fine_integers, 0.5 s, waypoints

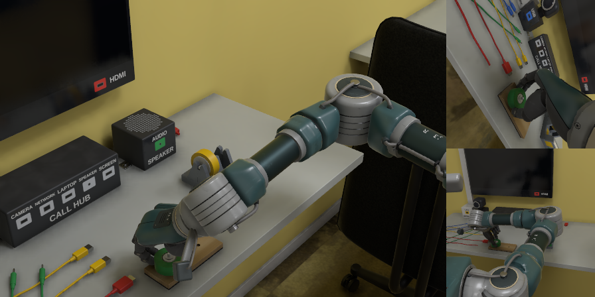R 592 -11 33, 8 -35 -93, 98 18 2, 44, tips 12 14 124, 23 72 125, 6 74 124, -10 43 55, -22 42 50. Base. Camera 123 648 773, 40 -74 -54, -88 -48 0
59193,-1102,3254,18187,21697,-3119,4384,1153,1416,12392,2332,7232,12515,573,7368,12442,-972,4341,5547,-2208,4242,5029,0,0,0

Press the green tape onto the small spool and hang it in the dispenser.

59073,-1259,2015,18174,21798,-3276,2856,1785,5620,11098,2144,5316,11975,580,5639,11867,-981,4354,5540,-2175,4247,5016,3,0,1
